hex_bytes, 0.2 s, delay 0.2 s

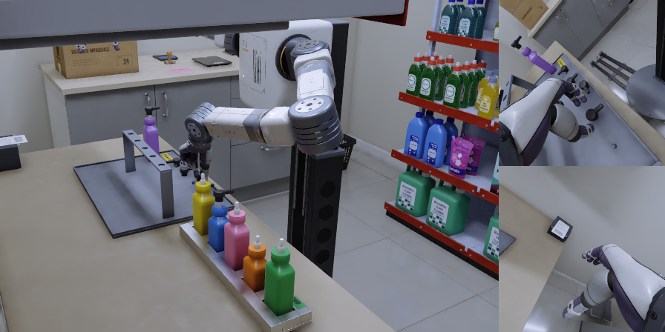R -498 315 1735, 0 100 0, -90 0 -43, 96, tips 15 -12 123, 21 106 124, 4 106 125, -13 107 122, -28 104 102. L -122 583 1290, 0 100 0, 30 0 -95, 43, tips 15 -17 125, 24 -75 125, 6 -76 125, -10 -40 66, -22 -39 60. Base. Camera 640, 1 39 92, 100 -1 0

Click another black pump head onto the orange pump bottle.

800800800800800800000800800800800800800800800800800800800800800800804800852800800800C9B80D7E97F38007F48008007EF8008008008007FD8007F1800800800
